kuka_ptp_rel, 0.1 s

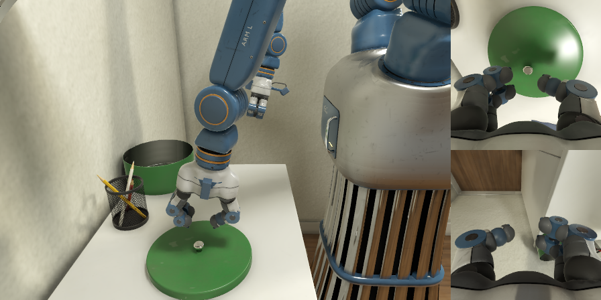R joints -13 51 -24 134 -28 -21 -66, 379 -150 135, 26 17 -95, -2 98 17, 30, tips 0 -27 108, 15 26 110, -16 26 110. L joints 26 54 -5 98 -49 10 16, 481 361 86, 22 0 -98, -98 1 -22, 31, tips 0 27 108, 16 -26 110, -15 -26 110. Torso joints 328. Camera 386 840 424, 9 -92 -39, -100 -8 -4

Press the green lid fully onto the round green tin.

R: PTP_REL {A1 0.06, A2 -0.01, A3 0.02, A4 -0.02, A5 -0.05, A6 0.01, A7 0.00}
R: GRIP(29.8)
L: PTP_REL {A1 -0.06, A2 0.00, A3 -0.04, A4 0.01, A5 0.01, A6 -0.01, A7 0.03}
L: GRIP(30.7)
